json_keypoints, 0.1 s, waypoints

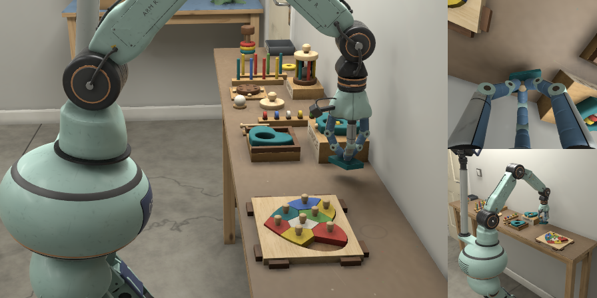R 510 -40 61, 1 0 -100, 13 99 0, 7, tips 0 -12 145, 10 6 144, -9 6 145. Base. Camera 163 -1259 613, 6 92 -40, 100 -7 -1
{"arm": {"points": [508.7, -39.8, 181.2, 507.9, -53.0, 61.2, 511.3, -26.2, 61.3], "thumb": [0.0, -11.7, 144.7], "index": [10.4, 6.2, 144.5], "middle": [-9.1, 5.6, 144.6]}, "base": [0.0, 0.0, 0.000]}

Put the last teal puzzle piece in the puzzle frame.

{"arm": {"points": [491.9, -83.7, 204.6, 483.1, -98.1, 84.4, 501.5, -67.2, 84.7], "thumb": [0.0, 9.8, 130.5], "index": [-16.2, -9.3, 122.5], "middle": [17.6, -10.4, 121.7]}, "base": [-0.4, -0.1, 0.000]}
